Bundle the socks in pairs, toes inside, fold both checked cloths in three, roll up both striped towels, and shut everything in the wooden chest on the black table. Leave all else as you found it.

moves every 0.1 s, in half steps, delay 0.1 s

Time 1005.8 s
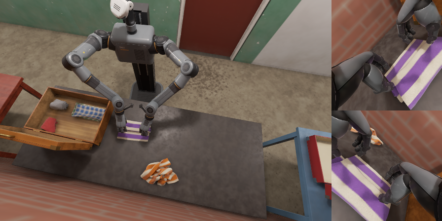C567 R422791329500600499502499400046t517516624i526578624m506578624r485578621e365688397 L462790324499600499542501591041t517482623i526424625m506424624r485424621e533695392

R489538456503498500500 L489536456501496498500
R488536460501498498500 L490532458503494500500
R496520476 L496520476
R498506493500500500500 L498504493
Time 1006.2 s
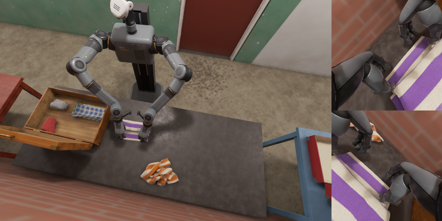C567 R420798320500600501504501400046t517516624i526578624m506578624r485578621e366696395 L459797315500600501539499592042t517482623i526424625m506424624r485424621e525698387

L500498500497500500500
L500498503
hold
L500502500
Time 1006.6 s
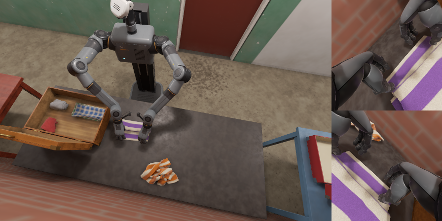C567 R420798320500600501504501400046t517516624i526578624m506578624r485578621e367696395 L459797315500600500539500592042t517482623i526424625m506424624r485424621e526699387

R500508500 L500508500
R500514500 L500514500
R500518500 L500518500
R500518500 L500518500
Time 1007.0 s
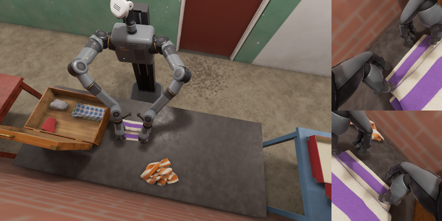C567 R420800320500600501504501400046t517516624i526578624m506578624r485578621e367698395 L459799315500600500539500592042t517482623i526424625m506424624r485424621e525701387

R502520501 L500520500
R500518500 L500518500
R500518500 L499518502
R500518500 L502518501
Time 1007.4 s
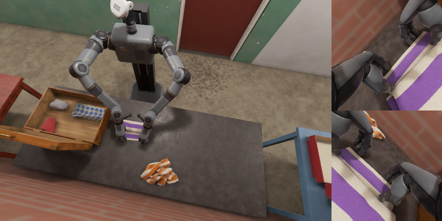C567 R420805320500600501504501400046t517516624i526578624m506578624r485578621e367702394 L459803315500600500539500592042t517482623i526424625m506424624r485424621e525705387

R500518500 L500518500
R500516500 L500518500
R500510503
R500510503 L502510501i500500499
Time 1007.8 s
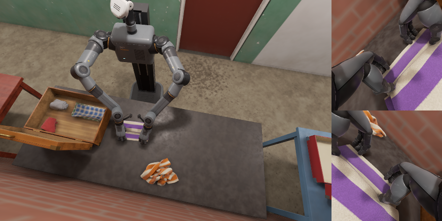C567 R420807320500600500504500400046t517516624i526578624m506578624r485578621e367704394 L459806315500600500539500592042t517483623i526424625m506424624r485424621e525707386

R500510500
Rm500499501
Ri500500501 Lt500500501
Rt500502500i500498500m500498500r500497500 Lt500498500i500502500m500502500r500503500
R500510503t500505500i500496500m500495500r500495500 L502508501t500496500i500504500m500505500r500505500
R501510506i500495500 L502510504t500495500r500505500
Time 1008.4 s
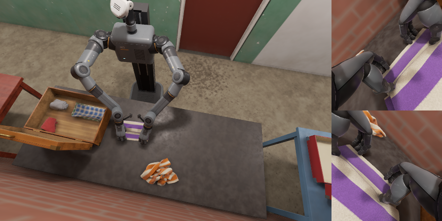C567 R420807320500600500504500400044t517516624i526577625m506577624r485576621e367704394 L459806315500600500539500592041t516482623i526425624m506425624r485425621e525707386

R499508507m500495500r500495500 L502510504i500504500m500505500r500506500
R499510507t500505500i500495500m500495500r500495500e500500500 L502508504t501496500i500504500m500505500r501506500
R501510506i500495500m500495500e503496500 L502510504t501496500m500505500r501506500
R501510506t500504500i500495500m500495500r500495500 L501510506t501496500i500504500m500505500r501506500
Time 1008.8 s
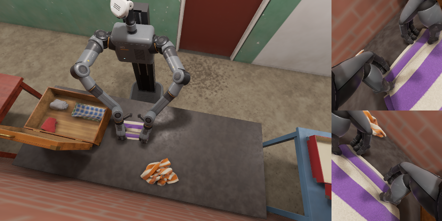C567 R420807321500600500504500400035t516521624i526573625m506571624r485570621e367704394 L460806316500600500538500592031t516478623i526430624m506431624r486432621e526707387

R499510507t501505500i500495500m500495500r500495500 L502508507i500504500m500505500r501506500
R499510507t501505500i499495500m500495500 L501508506t501497500m500505500r501506500
R499510507t501505500i499495500m500496500r500495500 L501510506t501497500i500504500m500505500r501506500
R499510507t501505500i499494500m500495500r500495500 L502510507t501497500i500504500m500505500r501506500e503500500
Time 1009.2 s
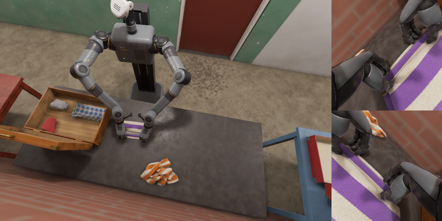C567 R420807322500600500504500400026t516525624i525568625m506565624r486565621e367703394 L460806317500600500538500592022t516474623i525433624m506437624r486440621e527707387

R501510508t501505500i499494500m500495500 L502508507t501497500m500505500r501506500
R501510508t501505500i499494500r500495500 L501508506t501498501i500504500m500505500r501506499
R498510509t501505500i499494500m500495500r500495500 L499508507t501498501i500504500m500505500r501506499
R498510509t501505500i499493499m500495500 L499508507t501497501i500504500m500505500r501506500
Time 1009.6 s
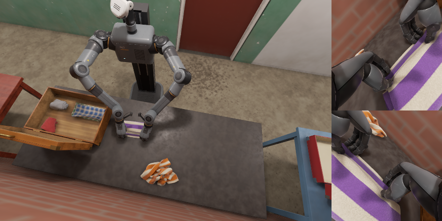C567 R420807323500600500504500400015t516530624i525562625m506560624r486559621e366703394 L460806318500600500539500592013t515469623i525438624m506443625r487447621e527706388

R498510509t500505500i499493499m500495500r500495500 L502510507t501497501i500504500m500505500
R499510507t500506500i499493500m500495500r500495500 L502510507t502496501i500504500m500505500r500503500
R499510507t500506500m500495500r500495500 Lt502496500i500505500m500506499
R499510507t500506500i499494500m500495500r500495500 L500510503t502495500i500505500m500507499
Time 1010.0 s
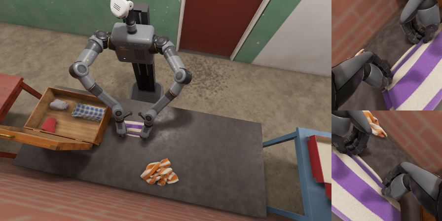C567 R420807324500600500504500400005t517535624i524555626m506555625r487553621e365703395 L460806319500600500539500592004t515465624i525442625m506446626r487452621e528706388

R498510506t500507499i499492498m500494499r500495500 Lt501493500i499506500m500503499
Rt500508499i500496499m500494499 Lt502498500i499507500
Rt501511496i499492497m500496498 Li499508499
Rt503527489i499482493m500492496 Lt502488497i499508497m500506497
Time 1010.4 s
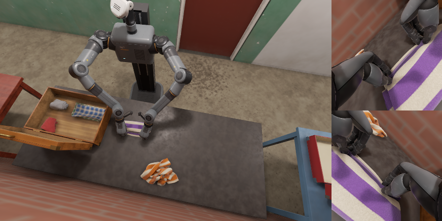C567 R421807325500600500504500400001t517536625i524554626m506552626r487548621e365703395 L460805319500600500539500592002t515465625i524445626m506447626r487452621e528706388

Rt506541479i498474488m500487493 Lt504472489i499515493m500511495
Rt507545475i498471485m500486492 Lt507458479i498522488m500515492
Rt507544475i498473486 Lt508453474i498524486m500516491
hold
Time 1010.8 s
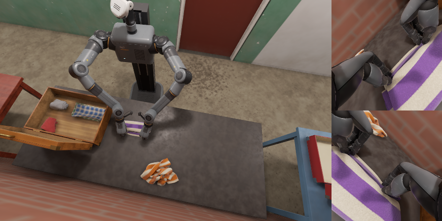C567 R421807325500600500504500400000t517538624i524552625m506552625r487548621e365703395 L460806319500600500539500592000t515463624i524447626m506449626r487452621e528706388

Li498526486
Lt509457475
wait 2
R497502498 L502500497
R497492495 L502492491
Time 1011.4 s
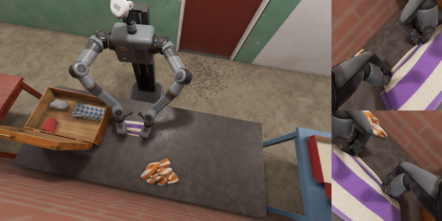C567 R421807325500600500504500400000t517539624i524552625m506552625r487548621e365703395 L460805319500600500539500592000t515461624i524446625m506448626r487452621e528706388

R496486492 L503484487
R496480492 L501478486
R496478492 L502478488
R496474489499500502500 L500476487
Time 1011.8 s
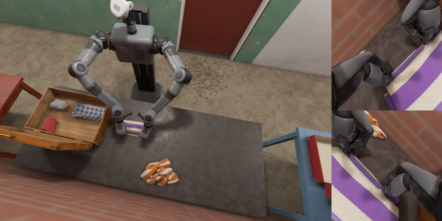C567 R420803323500600501504501400000t517539624i524552625m506552625r487548621e365700395 L460802317500600500538500592000t515461624i524446626m506448626r487452621e527703387

R497462482e503472502 L502462481498500499500
R496450476496500502500e509462502 L501448476496500499500
R496442473494500501500 L501440473
R497440475494500501500 L501440473496500499500
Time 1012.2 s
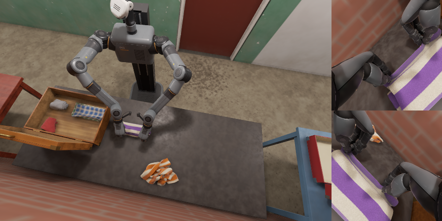C567 R420794318500600498504498400000t517539624i524552625m506552625r487548621e366693395 L460792312500600499538501592000t515461624i524446626m506448626r487452621e525696388

R497440475496500502500 L501440473494500501500
R497442475496500502500 L501442473494500501500e492458507
R498442473496500502500 L501440473494500501500e488456506
R497440475494500501500 L501440473496500499500e491466505
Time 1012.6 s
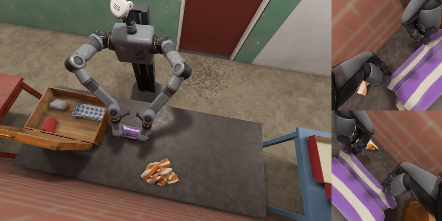C567 R420781313499600495504495400000t517539624i524552625m506552625r487548621e367687397 L459780306499600495538505592000t515461624i524446626m506448626r487452621e524688388

R497436475493500502500 L501438473494500501500e492468507
R497434475490500503500 L501434473492500501500
R498434473490500503500e505468509 L503432474490500500500
R497434475490500503500e508468509 L503432474490500500500
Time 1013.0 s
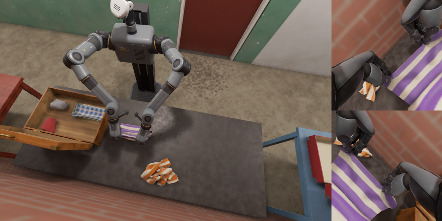C567 R420768307498599489505489401000t517539624i524552625m506552625r487548621e368680398 L459766301499599490539510592000t515461624i524446626m506448626r487452621e523682390

R499432476490500503500e508470509 L503432474490500503500
R497434475492502501500 L503434474490500503500
R498432473492500501500 L501432473489500501500
R498432473490500503500 L501432473490500500500
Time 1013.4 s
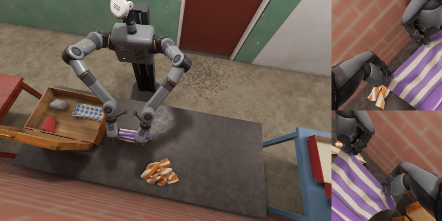C567 R420753301498598483504483402000t517539624i524552625m506552625r487548621e369675400 L459752295497598483538517591000t515461624i524446626m506448626r487452621e522677392

R499434476490500503500e508476509 L501432473490500500500
R499434476490500503500e511478509 L500432474492500501500
R498432473490500503500e509480507 L500432474490500503500e488476508
R498432473490500503500e509482507 L501432473489500501500
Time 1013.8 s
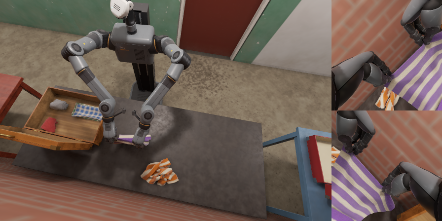C567 R420739295496597476505476403000t517539624i524552625m506552625r487548621e371670402 L459737289496597476538524589000t515461624i524446626m506448626r487452621e520672394

R497432475490500503500e511484506 L501434473490500500500
R499434476489500501500e511486506 L501434473490500500500
R500436474489500501500 L501436476489500501500
R499442476489500501500 L501442476488500503500
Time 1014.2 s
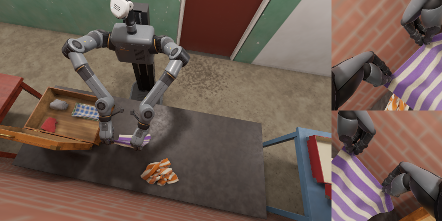C567 R420725290495595469505469405000t517539624i524552625m506552625r487548621e374668403 L459724283496595469538530587000t515461624i524446626m506448626r487452621e518669395

R499444476488500503500 L501444476488500503500
R500444474488502503500 L500444474487500500500
R499444476488502503500 L500444474487500500500
R499444476486500502500e513492500 L501446476488500503500e487492500
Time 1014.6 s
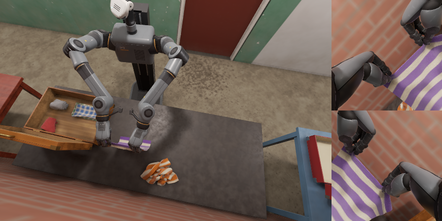C567 R420713284493592461505461408000t517539624i524552625m506552625r487548621e376667403 L459712278495592461538538584000t515461624i524446626m506448626r487452621e517668394

R497444475486500502500 L501444476488500503500
R499444476489500501500 L500444477486500502500
R499444476489500501500 L501446476487500500500
R500446477488500503500 L501448476489500501500
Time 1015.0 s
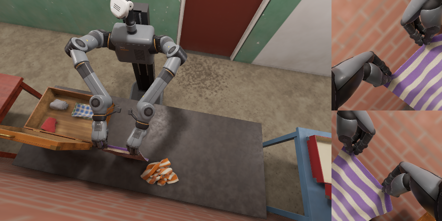C567 R420701278493588453506453412000t517539624i524552625m506552625r487548621e379666403 L459700272493588452537546580000t515461624i524446626m506448626r487452621e514667394

R499454482489500501500 L501454483490500503500
R499462489492500501500 L500462490492500501500
R498466493492500501500e509492502 L501466493492500501500
R499466494492500501500 L501466493492500501500
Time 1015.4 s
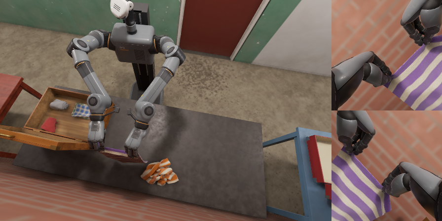C567 R420693275492585447506448415000t517539624i524552625m506553625r487548621e381666403 L459691269492585447536552577000t515461624i524446626m506448626r487452621e512667394

R499466494493500502500 L501468493494500501500
R499470494494500501500 L502470494494500501500
R499482494 L501482496
L501492498
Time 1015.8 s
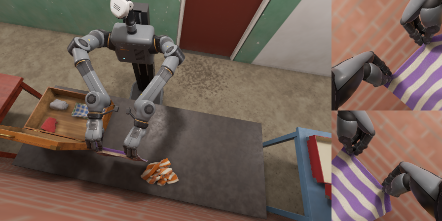C567 R420687274492582444507444417000t517539624i524552625m506553625r487548621e382666403 L459685268492582444536555575000t515461624i524446626m506448626r487452621e511667394

R500500500499500502500
hold
hold
hold
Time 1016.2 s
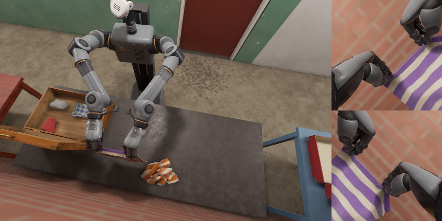C567 R420687274491582444507444417000t517539624i524552625m506553625r487548621e382666403 L459685268492582444536555575000t515461624i524446626m506448626r487452621e511667394

hold
hold
hold
hold
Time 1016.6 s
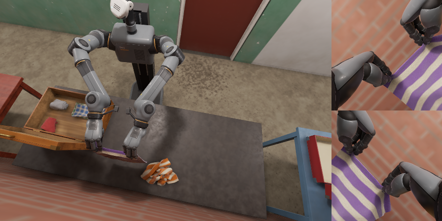C567 R420687274491582444507444417000t517539624i524552625m506553625r487548621e382666403 L459685268492582444536555575000t515461624i524446626m506448626r487452621e511667394

hold
hold
hold
hold
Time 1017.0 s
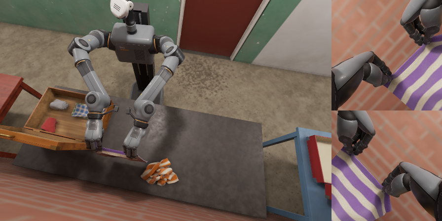C567 R420687274491582444507444417000t517539624i524552625m506553625r487548621e382666403 L459685268492582444536555575000t515461624i524446626m506448626r487452621e511667394

hold
hold
hold
hold
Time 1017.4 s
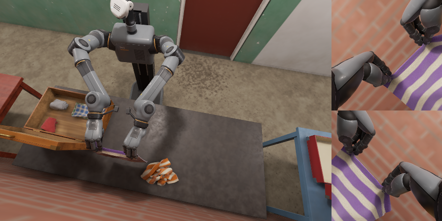C567 R420687274491582444507444417000t517539624i524552625m506553625r487548621e382666403 L459685268492582444536555575000t515461624i524446626m506448626r487452621e511667394

hold
hold
hold
hold
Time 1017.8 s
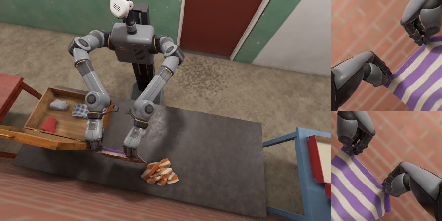C567 R420687274491582444507444417000t517539624i524552625m506553625r487548621e382666403 L459685268492582444536555575000t515461624i524446626m506448626r487452621e511667394

hold
hold
hold
hold
hold
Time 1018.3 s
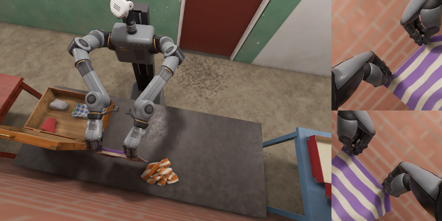C567 R420687274491582444507444417000t517539624i524552625m506553625r487548621e382666403 L459685268492582444536555575000t515461624i524446626m506448626r487452621e511667394

hold
hold
hold
hold
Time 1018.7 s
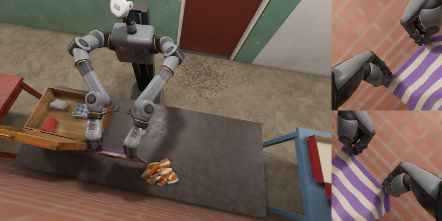C567 R420687274491582444507444417000t517539624i524552625m506553625r487548621e382666403 L459685268492582444536555575000t515461624i524446626m506448626r487452621e511667394

R494500495 L497502495
R490502490 L493504489
R487506487 L490504487499500502500
R487506487498500499500 L492504488
R491510493 L495510493e490502497
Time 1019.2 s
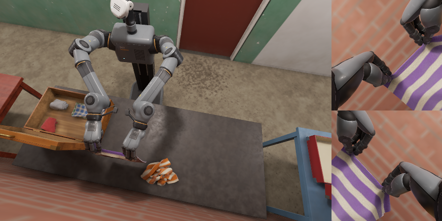C567 R418688272491582444507444417000t517539624i524552625m506553625r487548621e383668401 L457686265491582444536555575000t515461624i524446626m506448626r487452621e508669392

R494514501500500500500 L497516500e496498502
R495518503 L498518503
R496518502503500500500 L500518503501500498500
R496520502 L499520502
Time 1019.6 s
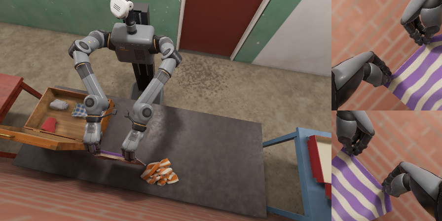C567 R417691271492582444507444417000t517539624i524552625m506553625r487548621e382669401 L456689265491582444536555575000t515461624i524446626m506448626r487452621e508669392

R498520503 L500522503
R500524516503500500500 L503524515503500500500
R503526528e480484512 L506528528506500499500
R504526534503500500500e478480515 L507528533
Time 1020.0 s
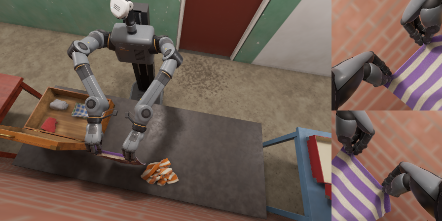C567 R417696273492584446507446416000t517539624i524552625m506553625r487548621e379668402 L456695267492583445536553576000t515461624i524446626m506448626r487452621e512669393

R504528537506500499500 L507530536503502500500
R504530534 L507532533506502499500
R504532534506500499500 L507536533506500499500
R503538538507500498500 L507540539507500498500
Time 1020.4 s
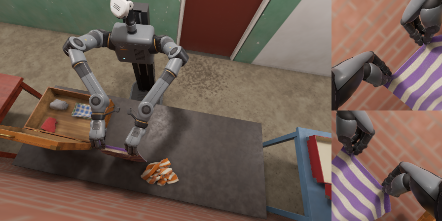C567 R419703281492585448506448415000t517539624i524552625m506553625r487548621e374665404 L458701274492585448537551578000t515461624i524446626m506448626r487452621e519669395

R504544544508500499500 L508546545508500499500
R505546548508500499500e480492512 L508546547508500499500
R507546549508500499500e482492513 L510548549508500499500
R505548548508500499500e481496511 L511550547508500499500
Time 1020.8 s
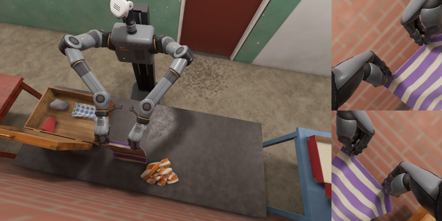C567 R420712290493588453506453412000t517539624i524552625m506553625r487548621e369664407 L459711284493588453537547581000t515461624i524446626m506448626r487452621e527671398

R505550548508500499500 L510550546508500499500
R504550547508500499500 L508550547508502499500e527504514
R504548547508500499500 L508550547508500499500
R505548548508500499500 L510550549510500497500
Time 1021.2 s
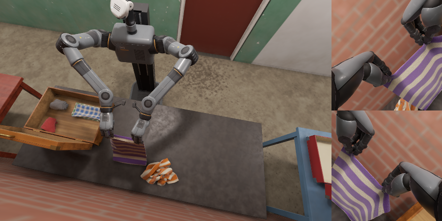C567 R421723300494590458506458409000t517539624i524552625m506553625r487548621e365664408 L461721294493590458537542583000t515461624i524446626m506448626r487452621e534672401

R505548548508500499500 L510550549510500497500
R505550548508500499500e492500504 L508550547507500498500
R505550548508502499500 L508550547507500498500
R505548548510500500500 L511552547510500497500
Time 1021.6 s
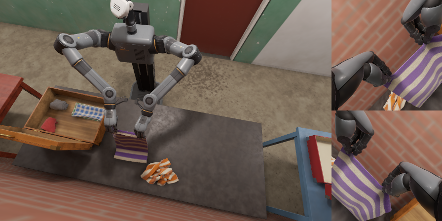C567 R423734310495593463505463407000t517539624i524552625m506553625r487548621e362665409 L462732304494593463537537585000t515461624i524446626m506448626r487452621e539675403

R504544544508500499500 L509546543508500499500
R503530528 L506530528506500499500
R500512510
R499500502502500501500
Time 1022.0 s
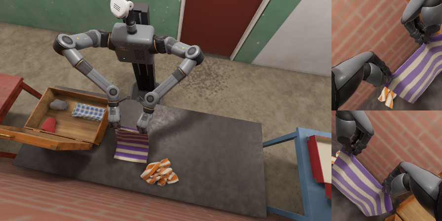C567 R424741317496594467505467406000t517539624i524552625m506553625r487548621e360667409 L463739311495594467538533587000t515461624i524446626m506448626r487452621e542677404

R497500500 L502500501
hold
hold
L502500501
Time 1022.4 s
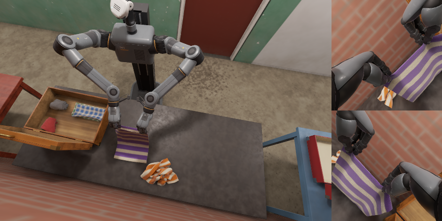C567 R424741318495594467505467406000t517539624i524552625m506553625r487548621e361666409 L463740311495594467538532587000t515461624i524446626m506448626r487452621e542677405

hold
R500512513503500500500 L504514514503500500500e502496504
R504530531506500499500 L508532532506500499500
R504544544507500501500 L508544545507500498500
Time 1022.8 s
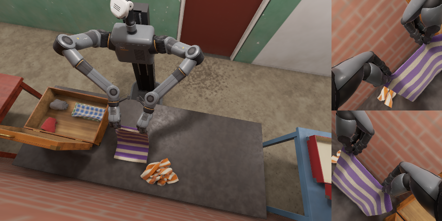C567 R425743319496595468505469405000t517539624i524552625m506553625r487548621e360667409 L464742313495595468538531587000t515461624i524446626m506448626r487452621e543677405

R505548548507500501500e497508498 L508548547507500498500
R504548547508500499500e498508496 L510550546507500498500
R506546543508500499500e497510495 L509546543508500499500
R505546542508502499500e498512493 L509546543508500499500
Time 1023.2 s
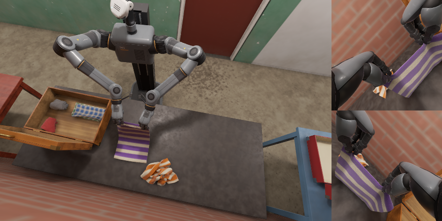C567 R426753329496596473505474404000t517539624i524552625m506553625r487548621e359669408 L465752323496596473538526589000t515461624i524446626m506448626r487452621e546680407

R504546544508502499500e499512494 L509544543508500499500
R505544545508500499500e498512493 L509544543510500497500
R506542543508500499500e499514492 L509544543510500497500
R505544542508500499500e499514492 L509544543507500498500
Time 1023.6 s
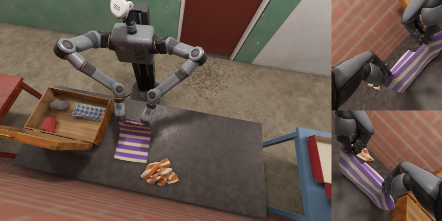C567 R427762338497598479504479402000t517539624i524552625m506553625r487548621e359672406 L467761332497598479538521590000t515461624i524446626m506448626r487452621e548683408

R504546544508500499500 L508546545507500498500
R504544544508500499500 L509546543508500499500
R505546545508500499500 L509544543508500499500
R505544542507500501500 L509544543508500499500
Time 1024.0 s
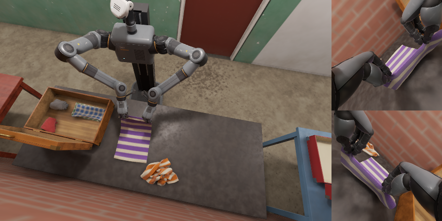C567 R429772348498599484504484401000t517539624i524552625m506553625r487548621e359676404 L468771341498599484538515591000t515461624i524446626m506448626r487452621e551687409

R504544544508500499500e506520489 L509544543508500499500
R504544544508500499500e509518489 L509544543507502498500
R505546545508500499500 L508544545507502498500
R506544543508500499500 L509544543510500497500
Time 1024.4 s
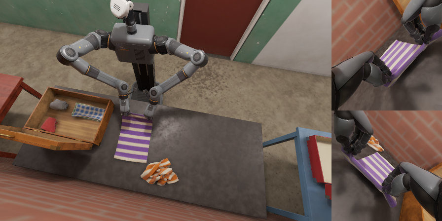C567 R430781357499599490504490401000t517539624i524552625m506553625r487548621e360681401 L469780350498599489539510592000t515461624i524446626m506448626r487452621e552690410

R504546544510500500500 L509546543510500497500e500514497
R503540541510500500500 L507540539508500499500e501510498
R503532535510500500500 L507532536510500497500
R502528532511500499500 L507526533510500497500
